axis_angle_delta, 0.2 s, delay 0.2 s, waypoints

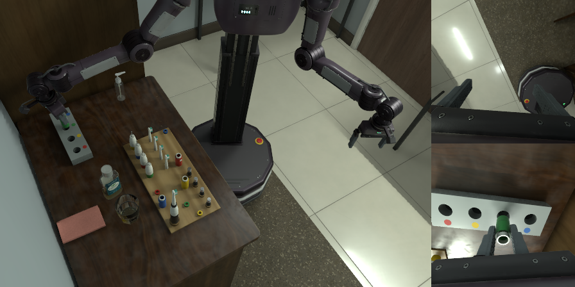R 251 -706 88, -10 13 -99, -75 -66 -1, 25. L 375 456 106, 0 0 -100, 0 -100 0, 110. Base. Camera 1217 -239 1256, -59 8 -80, 4 100 7

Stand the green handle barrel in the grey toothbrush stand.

right position: 0.0 -0.2 -0.5; rotation: -0.35 -0.12 -0.93 1.1; gripper: 1.4
left position: 0.0 0.1 0.0; rotation: -0.77 -0.64 0.01 0.1
base: 0.0 0.0 0.0
